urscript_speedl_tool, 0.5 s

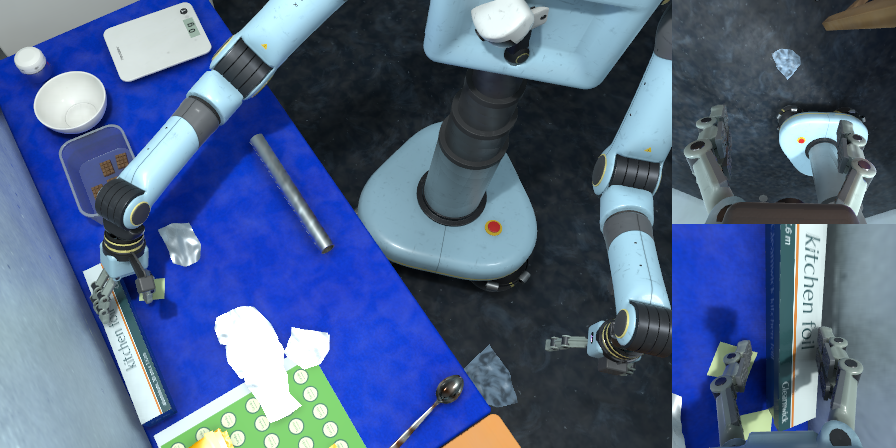R -396 1026 295, -21 85 -49, -76 -46 -47, 70. L 436 1034 206, 1 100 4, -97 0 23, 104. Camera 1070, -1 91 41, 100 1 0

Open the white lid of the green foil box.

speedl(in_tool([-0.004, 0.023, -0.006, 0.18, -0.03, 0.17]), a=5) # right
rq_move(83) # right
speedl(in_tool([0.000, 0.000, 0.000, 0.00, 0.00, 0.00]), a=5) # left
rq_move(0) # left
